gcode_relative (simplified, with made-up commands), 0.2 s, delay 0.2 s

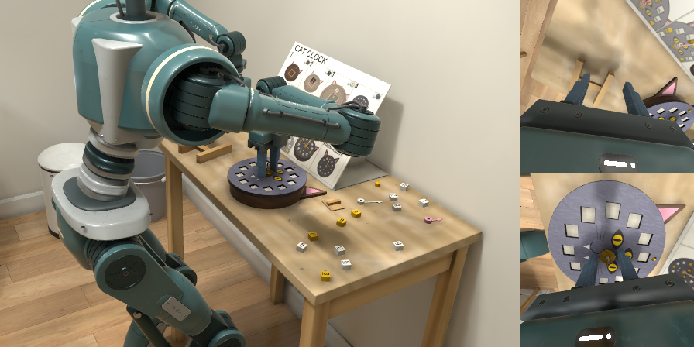R 335 -42 841, 1 0 -100, 94 33 1, 36. L 367 214 879, -1 0 -100, 42 -91 0, 60. Base. Camera -382 -1105 1519, 48 74 -47, 85 -53 4

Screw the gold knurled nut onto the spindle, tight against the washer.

T1 G91 G1 X-0.2 Y-0.3 Z-0.9 A-0.3 B0.4 C12.1 S38.9
